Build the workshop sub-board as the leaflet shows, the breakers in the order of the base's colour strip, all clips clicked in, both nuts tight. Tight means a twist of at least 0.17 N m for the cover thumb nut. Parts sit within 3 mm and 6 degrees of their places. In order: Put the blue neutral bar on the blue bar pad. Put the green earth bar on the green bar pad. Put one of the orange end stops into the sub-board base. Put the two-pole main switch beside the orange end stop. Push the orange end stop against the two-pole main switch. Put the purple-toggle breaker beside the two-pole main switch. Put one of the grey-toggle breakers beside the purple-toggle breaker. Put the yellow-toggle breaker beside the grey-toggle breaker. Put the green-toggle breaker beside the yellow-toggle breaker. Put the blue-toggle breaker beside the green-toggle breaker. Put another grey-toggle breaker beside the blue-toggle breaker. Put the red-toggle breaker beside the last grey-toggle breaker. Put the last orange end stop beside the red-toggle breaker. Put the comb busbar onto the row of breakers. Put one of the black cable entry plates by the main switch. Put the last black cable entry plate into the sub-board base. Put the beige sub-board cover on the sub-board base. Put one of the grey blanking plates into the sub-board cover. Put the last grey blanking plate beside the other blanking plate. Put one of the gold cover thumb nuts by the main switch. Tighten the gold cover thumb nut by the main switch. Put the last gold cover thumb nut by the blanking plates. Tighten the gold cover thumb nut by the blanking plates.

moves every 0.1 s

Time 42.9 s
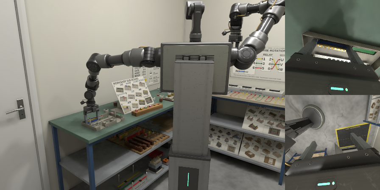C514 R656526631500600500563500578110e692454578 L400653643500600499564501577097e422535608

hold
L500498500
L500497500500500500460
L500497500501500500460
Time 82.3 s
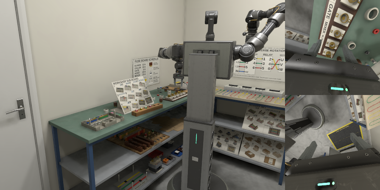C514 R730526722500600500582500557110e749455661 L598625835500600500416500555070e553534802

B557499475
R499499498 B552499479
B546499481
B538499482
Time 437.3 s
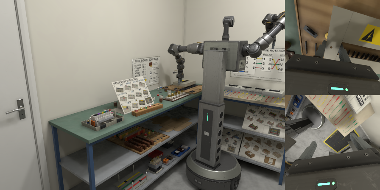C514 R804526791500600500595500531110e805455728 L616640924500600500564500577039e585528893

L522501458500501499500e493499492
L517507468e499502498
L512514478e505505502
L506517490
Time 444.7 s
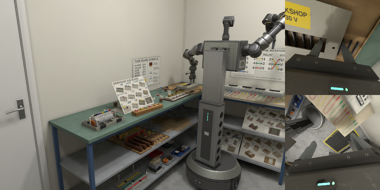C514 R804526791500600500595500531110e805455727 L661649959500600500565500576060e634545915

L500500499500500500460
L500500500500500500460
L500500500500500500460
L500500500500500500460
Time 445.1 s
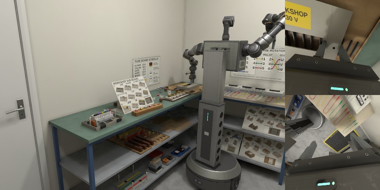C514 R804526791500600500595500531110e805455727 L661649958500600500564500576039e633545915

L500500500500500500460
hold
hold
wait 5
L500492499
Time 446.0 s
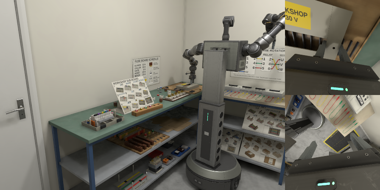C514 R804526791500600500595500531110e805455727 L661649959500600500565500576039e633545915

L500481499
L499464499
L500450499
L501441497499498500500e483467499
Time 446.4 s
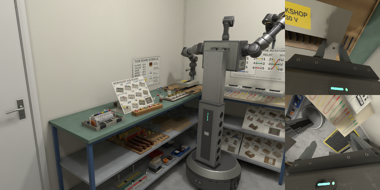C514 R804526791500600500595500531110e805455728 L661634958500600501564499576039e628539915

L503442493499496500500
L509458476499487500500
L516477459499477501500
L521492446499471501500
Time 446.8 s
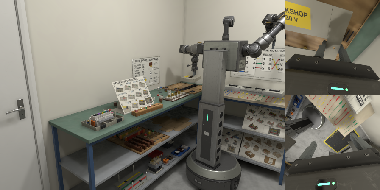C514 R804526791500600500595500531110e805455728 L665620948501600501545499589039e620530914

L523498443499470501500
L523500441499469500500
L524500442498468500500e505500502
L523500442498469500500e513497505
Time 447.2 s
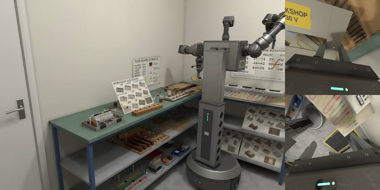C514 R804526791500600500595500531110e805455728 L674620926501600502503498600039e618531913

L524499443498470500500e518495507
L521500448498473500500e523495508
L518500455497477500500e523495507
L513500467497484500500e519494506
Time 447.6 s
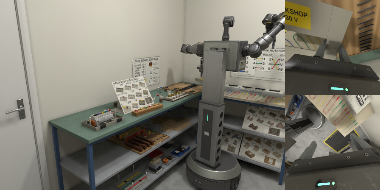C514 R804526791500600500595500531110e805456728 L681620907500600502468498595039e625529916

L508500479498490500500e513494504
L503501490
hold
L500499498498500499500
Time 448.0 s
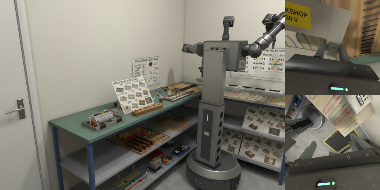C514 R804526791500600500595500531110e805455728 L683620903499600501462499593039e629528917

L500499499
hold
B498500501
B493500505
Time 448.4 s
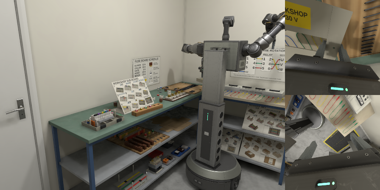C514 R804526791500600500595500531110e805455727 L682620903500600501462499593039e629528916

B486500511
B478500519
L497498498499500499500 B470499525
L496498497 B462499531
